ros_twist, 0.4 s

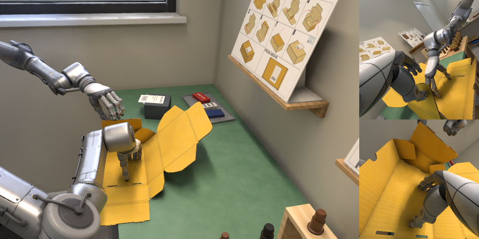R 541 19 818, 1 2 -100, 39 92 2, 90, tips 10 -2 134, 25 104 136, 6 105 135, -11 105 131. L 503 137 954, 32 -48 -82, -45 68 -58, 53, tips 13 -18 134, 25 -87 135, 7 -87 135, -11 -88 131. Base. Camera 446 -803 1495, 28 82 -51, 95 -30 3

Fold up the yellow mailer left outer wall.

right_twist: {linear: {x: 0.000, y: 0.000, z: 0.000}, angular: {x: 0.00, y: 0.00, z: 0.00}}
right_gripper: {position: 0.075}
right_thumb: {thumb_x: 0.000, thumb_y: 0.000, thumb_z: 0.000}
right_index: {index_x: 0.000, index_y: 0.000, index_z: 0.000}
right_middle: {middle_x: 0.002, middle_y: -0.002, middle_z: -0.002}
right_ring: {ring_x: 0.000, ring_y: 0.000, ring_z: 0.000}
left_twist: {linear: {x: 0.021, y: 0.177, z: 0.075}, angular: {x: 0.00, y: 0.00, z: 0.00}}
left_gripper: {position: 0.057}
left_thumb: {thumb_x: -0.002, thumb_y: 0.004, thumb_z: 0.000}
left_index: {index_x: 0.000, index_y: 0.000, index_z: 0.000}
left_middle: {middle_x: 0.000, middle_y: 0.000, middle_z: 0.000}
left_ring: {ring_x: 0.000, ring_y: 0.000, ring_z: 0.000}
cmd_vel: {linear: {x: 0.000, y: 0.000}, angular: {z: 0.000}}
